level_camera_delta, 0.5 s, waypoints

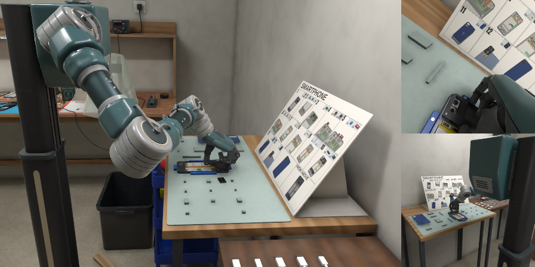R 75 445 945, 0 100 6, 100 -1 9, 23, tips 16 21 107, 16 73 108, 6 44 71, -10 41 63, -21 40 57. Base. Camera 1306, 1 33 94, 100 -2 0

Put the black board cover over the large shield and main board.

R500504501500498501497t500501500i500498500m500500500r500500500l500500500 B500500500
